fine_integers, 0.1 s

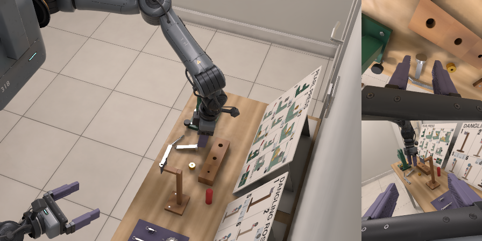R 410 -244 1057, 49 85 -21, 86 -50 0, 94. L 574 212 867, -13 -4 -99, 33 -94 0, 42. Base. Camera 886 -755 2114, -25 61 -75, 93 37 0
40976,-24429,105713,-17779,-10226,-14353,9400,57429,21190,86672,30685,5220,-2145,4247,0,0,0

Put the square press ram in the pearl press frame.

40958,-24440,105714,-17780,-10226,-14351,9400,57198,21081,84401,30686,5219,-2139,4247,3,12,0
